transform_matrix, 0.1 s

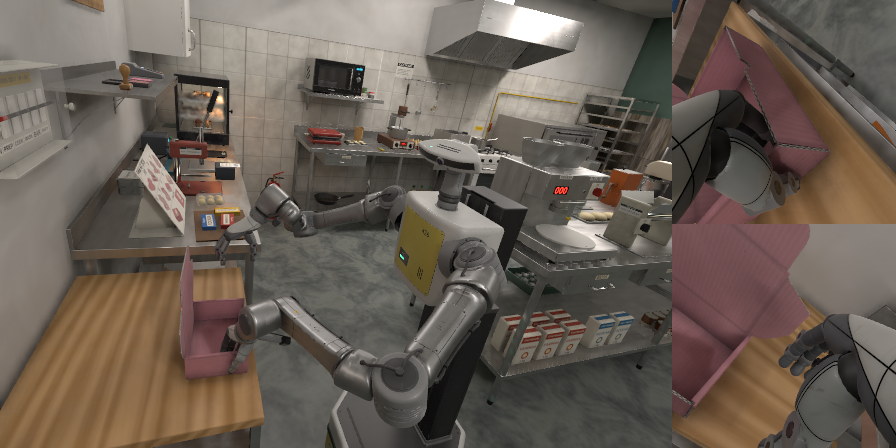R 649 -196 181, 0 0 -100, 100 3 0, 76, tips 11 5 134, 25 97 135, 7 97 135, -12 98 131. L 684 101 28, 34 14 -93, 0 99 15, 5, tips 17 -41 132, 24 -62 134, 7 -62 133, -11 -62 130. Base. Camera 731 831 785, -33 -85 -40, -94 31 13
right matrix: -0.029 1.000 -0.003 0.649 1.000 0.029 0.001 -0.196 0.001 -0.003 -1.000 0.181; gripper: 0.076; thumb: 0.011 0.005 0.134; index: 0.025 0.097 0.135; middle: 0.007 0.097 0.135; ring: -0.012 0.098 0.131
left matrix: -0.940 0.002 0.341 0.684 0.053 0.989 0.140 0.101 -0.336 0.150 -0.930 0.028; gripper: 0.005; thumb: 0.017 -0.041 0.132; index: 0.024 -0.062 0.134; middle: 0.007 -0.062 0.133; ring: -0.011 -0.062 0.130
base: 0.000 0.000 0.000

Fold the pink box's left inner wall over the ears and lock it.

right matrix: -0.033 0.999 -0.002 0.659 0.999 0.033 0.001 -0.248 0.001 -0.002 -1.000 0.183; gripper: 0.077; thumb: 0.011 0.004 0.134
left matrix: -0.939 -0.003 0.343 0.684 0.050 0.988 0.145 0.101 -0.339 0.154 -0.928 0.027; gripper: 0.000; thumb: 0.018 -0.044 0.131; index: 0.024 -0.060 0.133; middle: 0.006 -0.061 0.132; ring: -0.011 -0.060 0.130
